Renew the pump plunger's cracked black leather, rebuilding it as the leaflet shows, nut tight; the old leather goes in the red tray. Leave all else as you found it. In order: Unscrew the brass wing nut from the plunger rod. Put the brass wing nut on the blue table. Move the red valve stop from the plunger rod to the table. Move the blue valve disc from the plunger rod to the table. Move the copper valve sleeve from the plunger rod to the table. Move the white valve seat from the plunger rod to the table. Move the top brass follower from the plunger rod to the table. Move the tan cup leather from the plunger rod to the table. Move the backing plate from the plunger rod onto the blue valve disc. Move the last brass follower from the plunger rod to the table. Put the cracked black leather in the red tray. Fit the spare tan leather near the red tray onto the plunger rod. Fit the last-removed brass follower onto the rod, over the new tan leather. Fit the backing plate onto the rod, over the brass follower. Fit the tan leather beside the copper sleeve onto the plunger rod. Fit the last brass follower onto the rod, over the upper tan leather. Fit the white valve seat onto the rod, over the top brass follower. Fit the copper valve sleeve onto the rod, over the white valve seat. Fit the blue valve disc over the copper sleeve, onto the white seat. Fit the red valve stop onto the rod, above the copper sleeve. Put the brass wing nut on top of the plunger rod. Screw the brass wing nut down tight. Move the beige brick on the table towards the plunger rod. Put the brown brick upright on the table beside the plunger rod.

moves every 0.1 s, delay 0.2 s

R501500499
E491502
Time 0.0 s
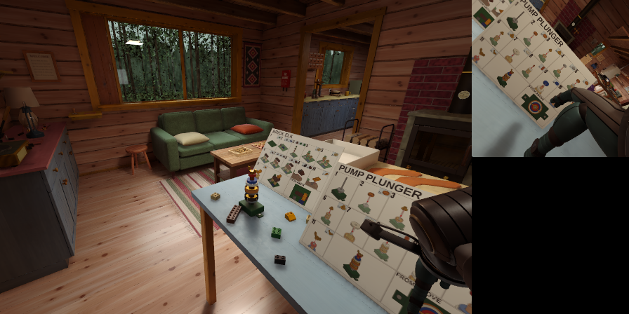C521 R577582309500600500586500552080t513490603i518589604m503590605e549559218 E559521

E469506
R501499500 E438513
E404520
E376526
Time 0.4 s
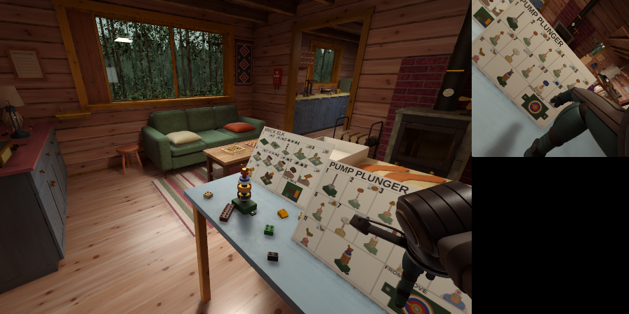C521 R575582312500600500584500554080t513490603i518589604m503590605e549559221 E553522

E359530
E354531
E361529
E381525
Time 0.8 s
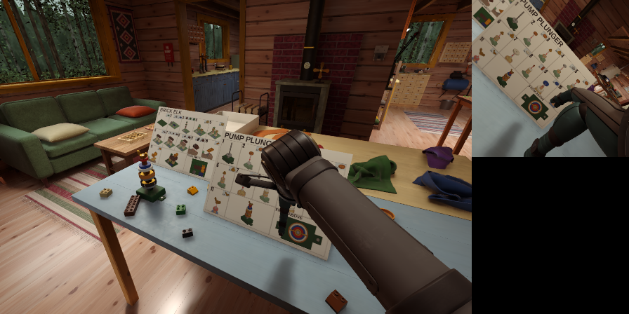C527 R529584335500600500551500586080t513490603i518589604m503590605e546561242 E526528

E412518
E448511
hold
hold
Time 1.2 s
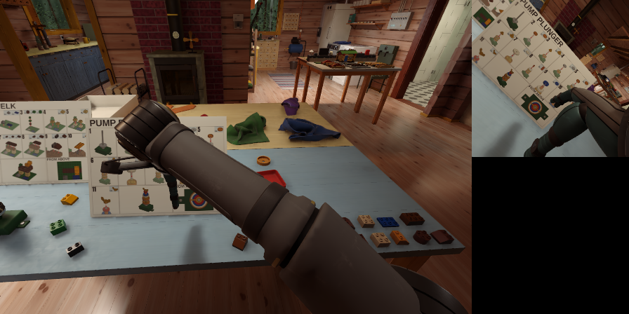C533 R466578338500600500501500600080t513490603i518589604m503590605e528555266 E498533

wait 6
Ri501500500m501500500
Ri502500500
Rm502500500
hold
hold
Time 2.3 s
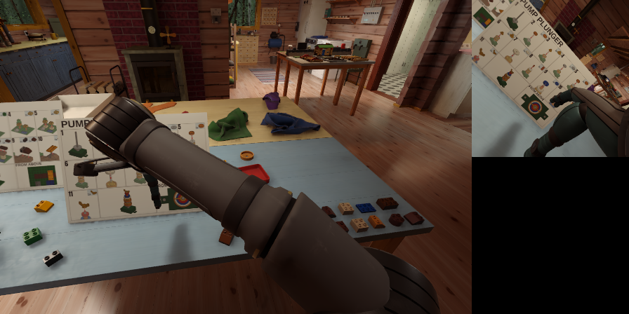C534 R456578335500600500492500600080t513490603i520589604m505590605e525555269 E495534

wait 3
R501495500e500495500
R501486500e500486500
R501476501e500478500
R501469501e499473501
R501466501e499472502
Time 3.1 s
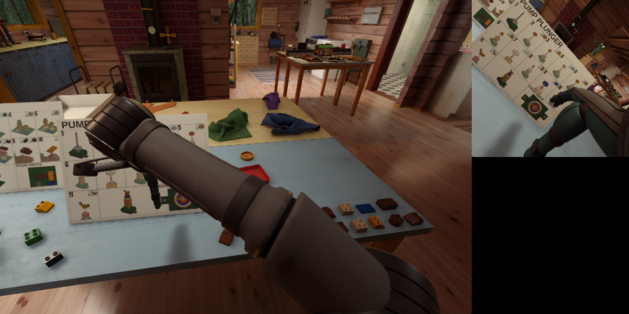C534 R456577335500600500492500600080t513490603i520589604m505590605e525554269 E495534

R501468501e499472501
R501471501e500472501
R500474500e500472500
R501479501e501472498
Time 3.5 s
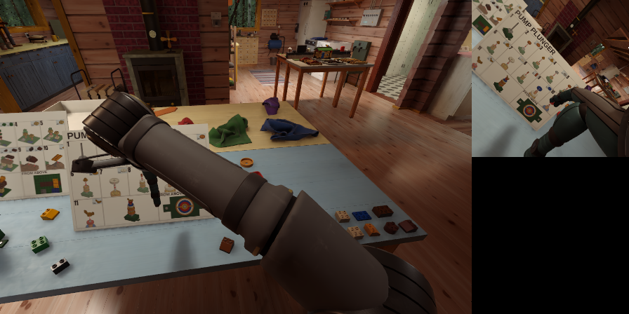C534 R464573332500600500492500600080t513490603i520589604m505590605e532552266 E495534

R501487501e501481498
hold
hold
hold
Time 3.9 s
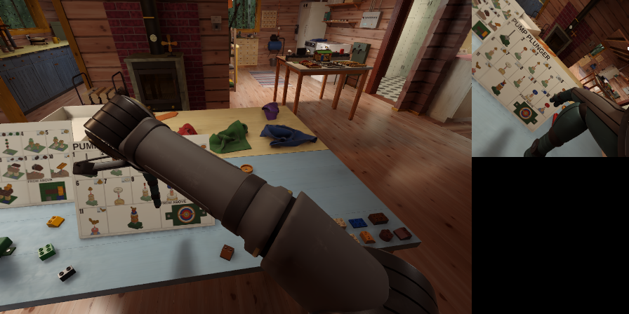C534 R465577334500600500491500600080t513490603i520589604m505590605e534555268 E495534

hold
B500502500
B500508500
B500516501
B500526501
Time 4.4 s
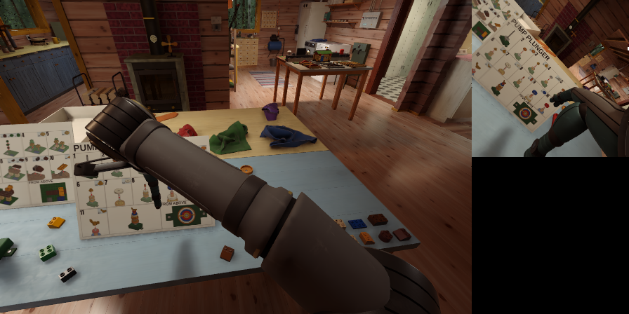C534 R458574333500600500491500600080t513490603i520589604m505590605e527551268 E495534

B501534501
B501542501
B501549502
B501555502
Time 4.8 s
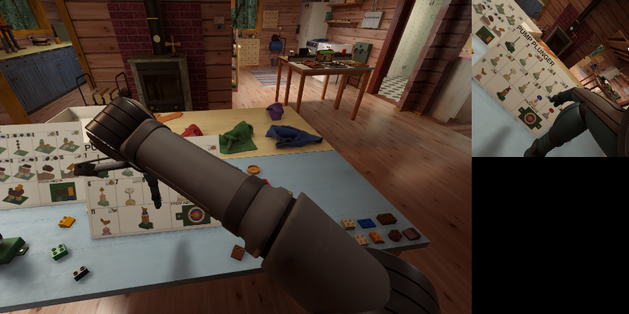C534 R459575333500600500491500600080t513490603i520589604m505590605e528552268 E495534

B501561502
B501565502
B500569502
B500571502
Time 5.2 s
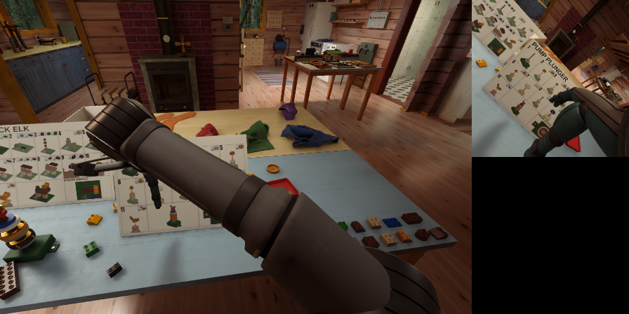C534 R458572331500600500491500600080t513490603i520589604m505590605e526549266 E495534

B501572502
B501572502
B501571502
B501569502
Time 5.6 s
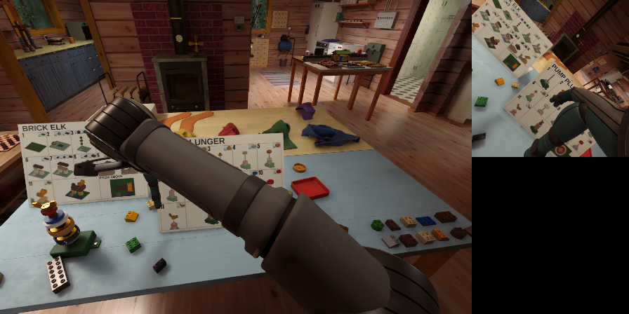C534 R457574333500600500492500600080t513490603i520589604m505590605e525551267 E495534

B501565502
B501561502
B501555502
B501549502
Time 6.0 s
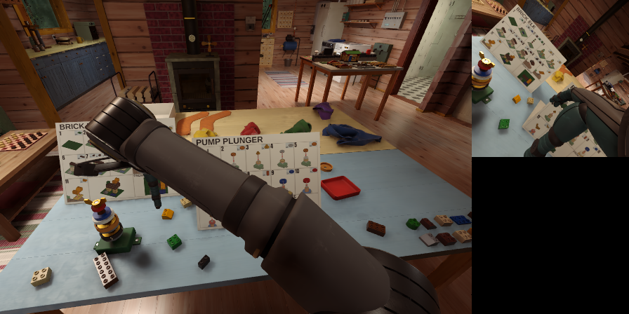C534 R456576332500600500492500600080t513490603i520589604m505590605e525553267 E495534

B500542502
B500535501
B500526501
B500517500
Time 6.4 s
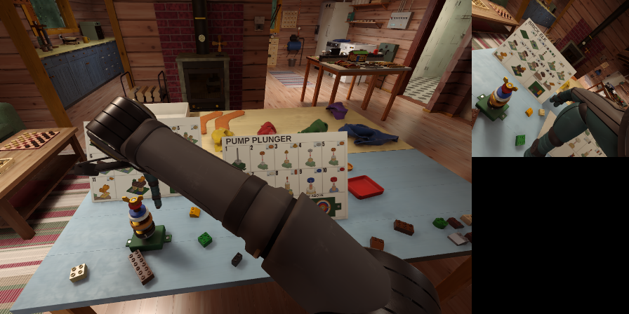C534 R457575332500600500492500600080t513490603i520589604m505590605e525551265 E495534

B500509500
hold
hold
R495501508500499500500t500501500i500497501m500499500
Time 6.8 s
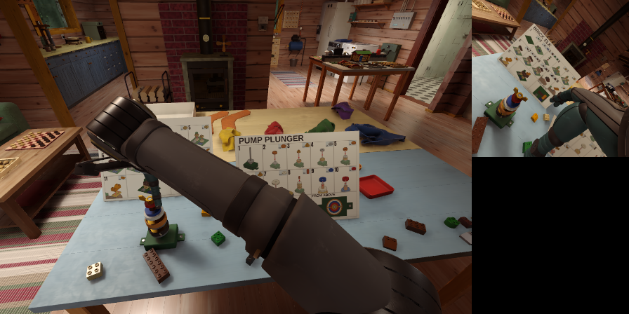C534 R456579331500600500492500600080t513490603i520589604m505590605e524556265 E495534

R486502517500497500500t500506501i500491501m500493500
R474506531500494500500t500511501i500486501m500488500
R466510541500492500500t500515501i500488500m500488500
R464519543500491501500t500513500i500490500m500488500
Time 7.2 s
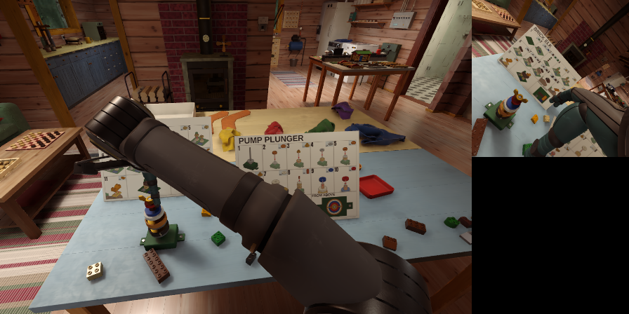C534 R454579333500600500491500600080t513491604i520586605m505588605e523556268 E495534

R467526539500492501500t500511500i500496500m500489500
R478527527500493501500t500505500i500495500m500495500
R489523515t500504500i500496500m500495500
R496515506t500508500
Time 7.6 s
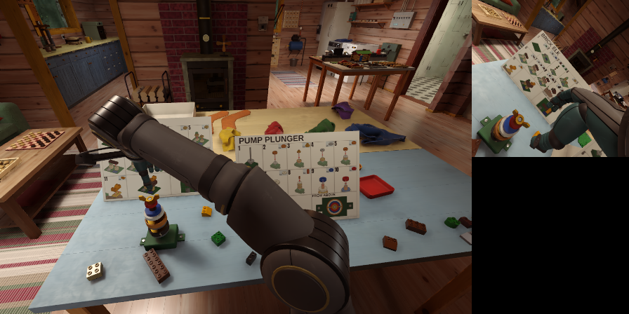C534 R443584346500600500482501598053t513507604i520572606m505573605e515562282 E495534

Rt500501500
R501502500500499500500t500506499i500496499m500496499
Rt500497500i501500500m500499500
Rt500498500i500501500m500501500
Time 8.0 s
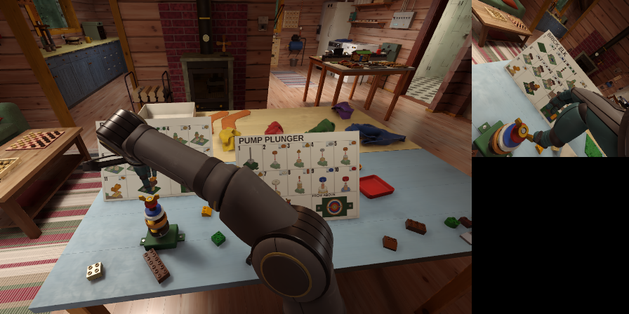C534 R440590350500600500478500598042t513513605i520568606m505568605e513563285 E495534

hold
R501505499m500501500
R502515497
R503523496
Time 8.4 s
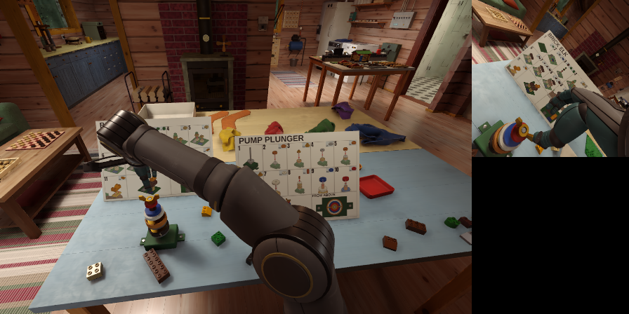C534 R440590349500600500477500597044t513511604i520568605m505568605e513563285 E495534

R503526497
R503522500
R504515504
R505508509
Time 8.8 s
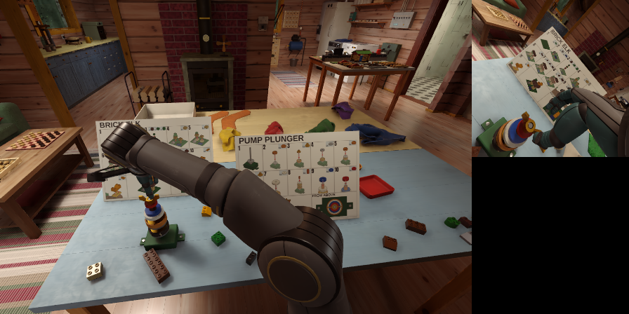C534 R440597348500600500477500597044t513511604i520568605m505568605e515562283 E495534

R506503512
R504501514
R501500515
R497499515
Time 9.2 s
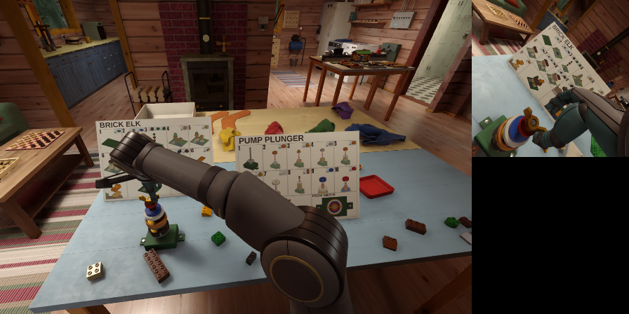C534 R441601350500600500477500597044t513511604i520568605m505568605e516562283 E495534

R494499514
R492499512t499505500
R491500509t499506500
R491500506
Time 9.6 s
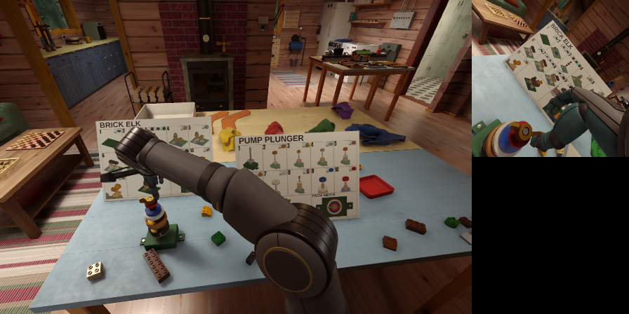C534 R441601355500600499477501597049t513507604i520568605m505568605e514564287 E495534

R492500503t501506500
Rt502506500
hold
R501499500t503505500
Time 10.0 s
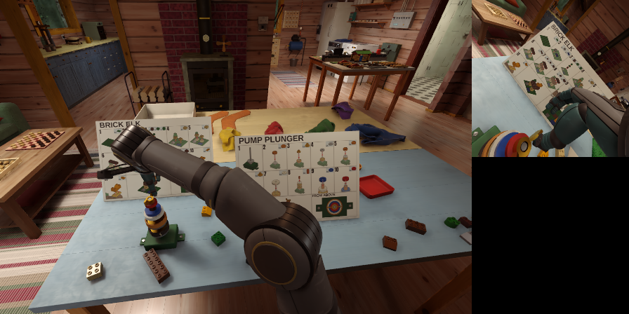C534 R438601357500600500477501597046t510509604i520568605m505568605e511566289 E495534

hold
Rt504503500
Rt504501500
hold
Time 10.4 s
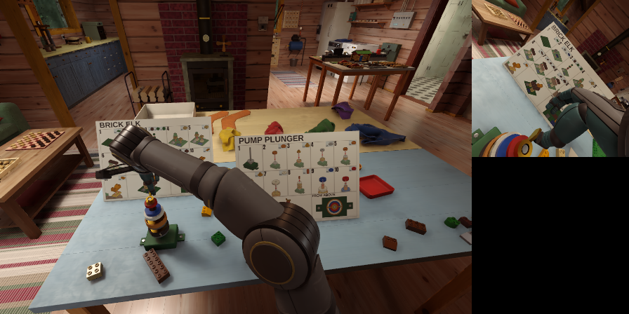C534 R437601357500600500477500597043t511513604i520568605m505568605e511566289 E495534

Rt503500500
R500500500
R499500500t503499500
R493500499500499500500
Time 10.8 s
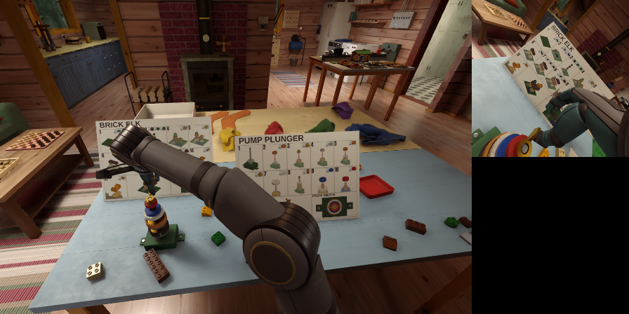C534 R437601357500600500477500597043t513513604i520568605m505568605e511566289 E495534

R487500498t503499500
R482499492500498500500t502498500
R482499486501497501500
R487499479t503499500
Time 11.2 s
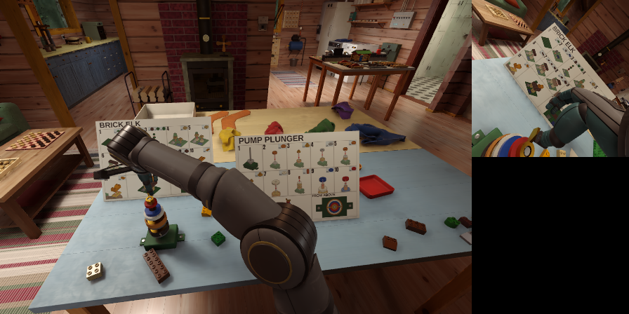C534 R436601356500600500476501597043t513512604i520568605m505568605e509567290 E495534

R496499475500497500500
R507499476500497500500
R516499481t501497500
R523499489500498500500
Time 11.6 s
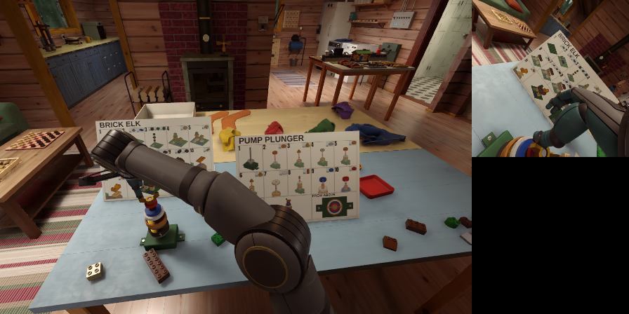C534 R431601351500600500473500596043t514512604i520568605m505568605e508567288 E495534

R526499497500498500500t499497500
R525499508500497500500t498497500
R520499516500497500500t497498500
R512499523500497500500t496498500
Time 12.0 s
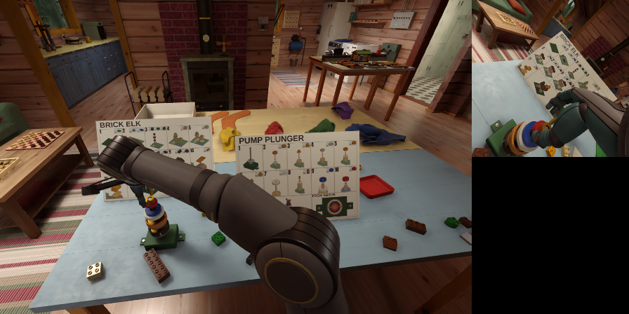C534 R437600346500600500471500596045t516511604i520568605m505568605e515562283 E495534

R504499525500497500500t496500500
R494499525500497500500t495501500
R486499521500497500500t496503500
R479500513500497500500t496505500
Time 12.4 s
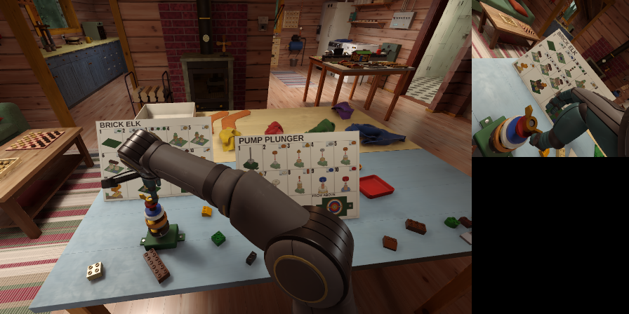C534 R441600353500600500467500594049t515506604i520568605m505568605e516563285 E495534

R476500504t498506500
R476500494500497500500t500507500
R479500485t503507500
R486499478500497500500t505506500
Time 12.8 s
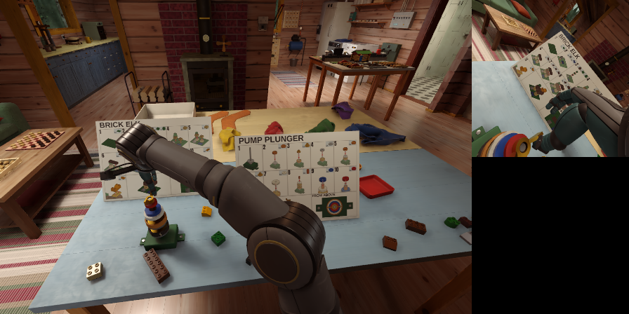C534 R435600357500600500464500593049t508507604i520568605m505568605e511566290 E495534

R494499474500497501500t506504500
R504499474500497501500t507502500e516487486
R514499478t506498500
R522500486500498500500t504496501
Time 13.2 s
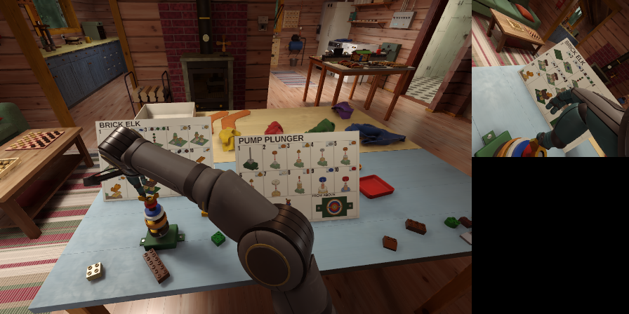C534 R430600351500600500461500592040t509515604i520568605m505568605e509567289 E495534

R525500495500497500500t502495501
R525500505t500494501
R522499514500497500500
R514499521500497500500t497496500
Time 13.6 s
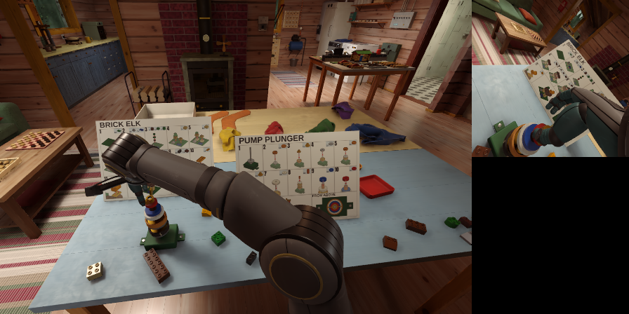C534 R435600346500600500459500591041t516514604i520568605m505568605e516562283 E495534

R506499525500497500500t496497500
R496499525500497500500t495498499
R488499523500497500500t494500499
R481499515500497500500t494503499
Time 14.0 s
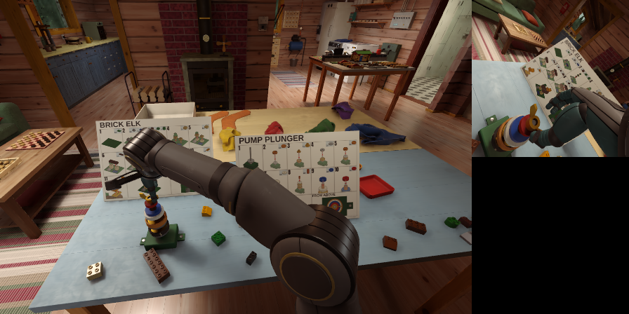C534 R440600351500600500456500590047t517508605i520568605m505568605e519561284 E495534

R476500507t496505500
R476500496500497500500t498507500
R478500487t501507500
R485499479500497500500t503507500
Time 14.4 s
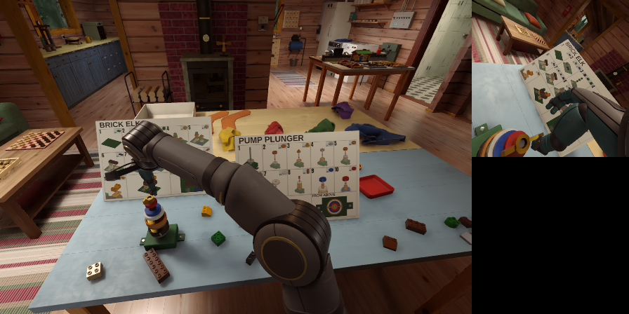C534 R435600356500600500453500588050t509505604i520568605m505568605e514566291 E495534

R492499475500497500500t506506501
R502499474t507505501
R511499476500497501500t508502501
R520500483t507499501
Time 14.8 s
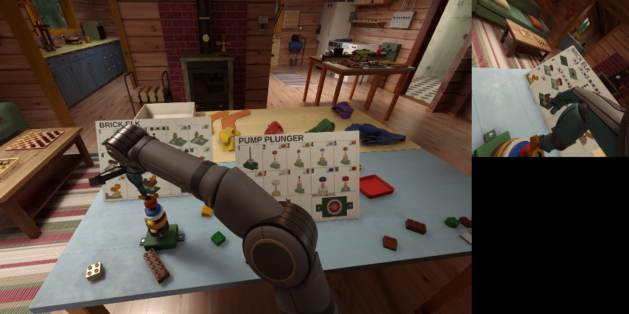C534 R429600351500600500450500587043t507512604i520568605m505568605e511567290 E495534

R526500492500498500500t504496500
R526500503500498500500t502495500
R523499513500497500500t500494500
R516499520500497500500t498495500
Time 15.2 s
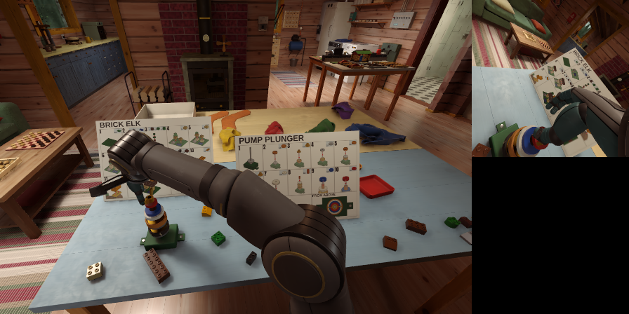C534 R434599345500600500447500585039t516516605i520568605m505568605e517562284 E495534

R508499525500497500500t496496500
R498499525500497500500t495497500
R489499523500497500500t494499500
R481500516500497500500t494501500
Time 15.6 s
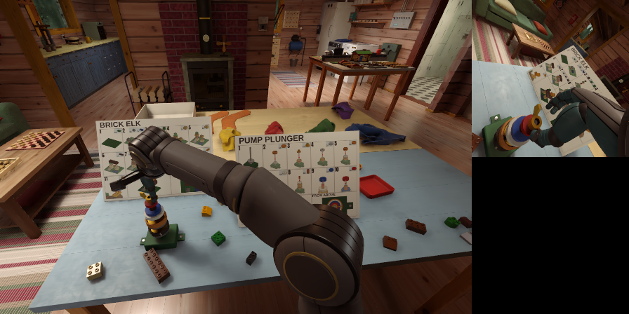C534 R440599351500600500445500583047t518509605i520568605m505568605e519562286 E495534

R477500509500497500500t495504500
R475500498t497505500
R477499489500497500500t499507500
R484499481t502507500
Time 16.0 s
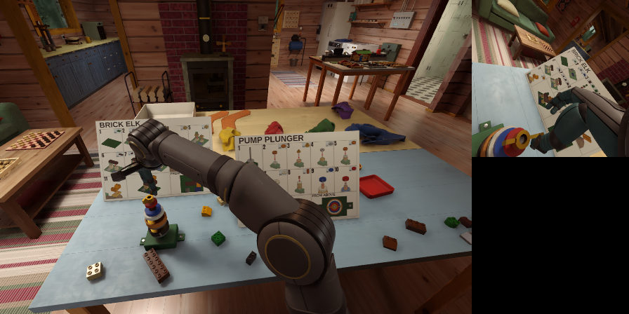C534 R435599356500600500442500581050t511505604i520568605m505568605e515566291 E495534

R492499476500497500500t504507500
R501499474t506505500
R510499475500497500500t507503500
R518500481t507500500
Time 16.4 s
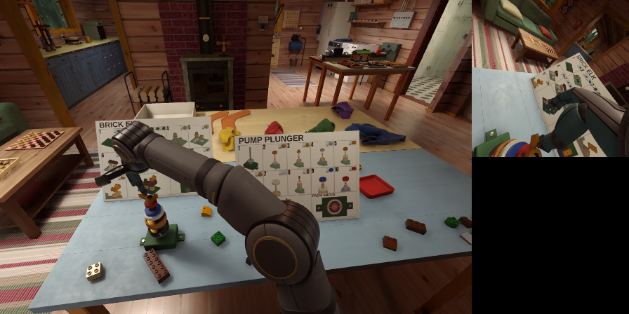C534 R429599351500600500439500580044t507511604i520568605m505568605e512567291 E495534

R525500490t505497500
R526500501t503495500
R524499510t501494501
R518499518t499494501e508500506
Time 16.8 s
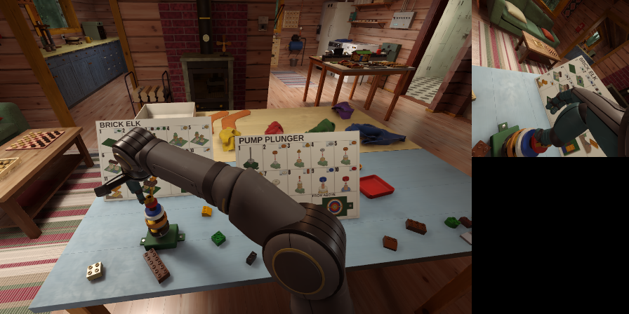C534 R434599345500600500437500578040t515516604i520568605m505568605e519561283 E495534

R511499522t497495501
R504500520
R500500514t495498500
R498500507t495500499
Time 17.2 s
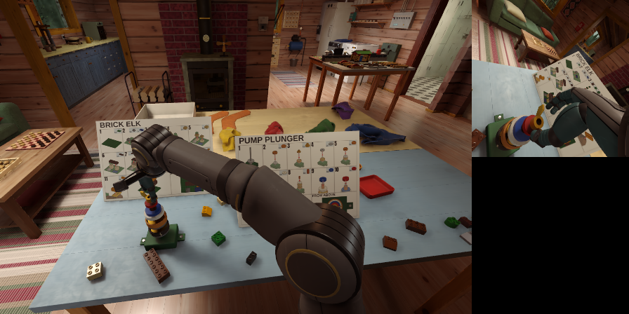C534 R439599349500600500437500578045t517510605i520568605m505568605e521561285 E495534

R499499501t496502499
Rt499502500
Rt500502500
hold
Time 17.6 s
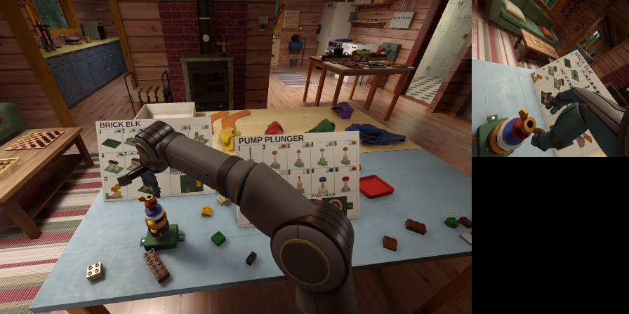C534 R439599352500600500437500578047t512509604i520568605m505568605e520563287 E495534

hold
hold
hold
R500500496t500505500i500495500m500495500
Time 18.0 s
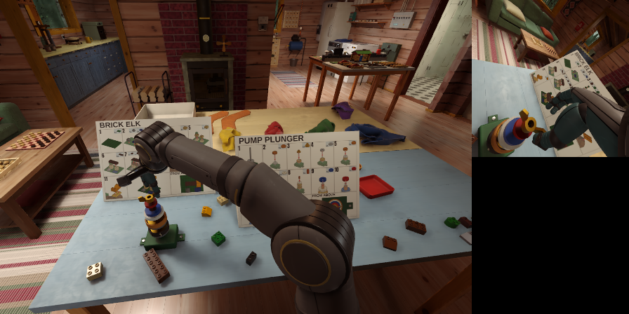C534 R439599352500600500437500578045t512510604i520568605m505568605e520562287 E495534

R500500491t501504500i500498500m500498500
R500501486500501501500t500502500
R501501483t500501500i500499500m500499500
R501501484t500505500i500497500m500497500
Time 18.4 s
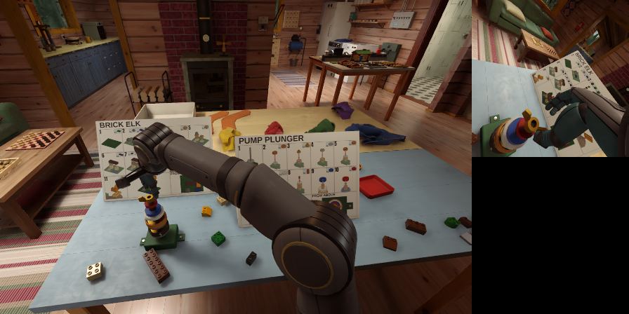C534 R438599350500600500437500578039t513513604i520566605m505565605e520562286 E495534

R500500487t500501500i500499500m500499500
Rt500506500i500497500m500497500
Rt500499500i500499500m500499500
R501500499m500499500
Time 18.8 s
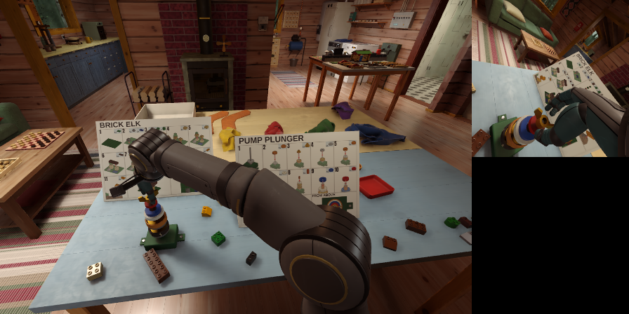C534 R438600345499600500438499579035t513516604i520564605m505564605e521560282 E495534

Rt500502500i500497500m500498500
Rt500504500i500495500m500495500
Ri500495500
Rt500505500i500495500m500495500
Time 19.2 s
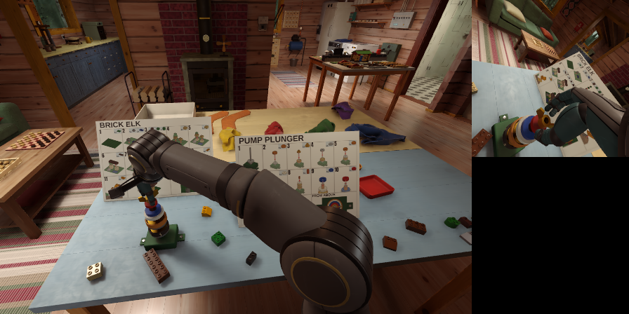C534 R438600345499600500438499579032t513517604i520562605m505562605e521560281 E495534

Rt500504500i500495500m500495500
Rt500504500i500495500m500495500
Rt500504500i500494500m500495500
Rt500504500i500494500m500495500
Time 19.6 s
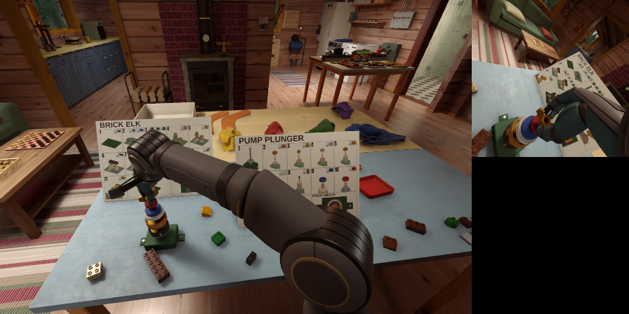C534 R438600345499600500438499579021t513522605i520556606m505556605e521560281 E495534

Rt500504500i500494500m500495500
Rt500502499i500499499m500499499
Rt500506498i500497498m500498498
Rt501510497i499496498m500496498
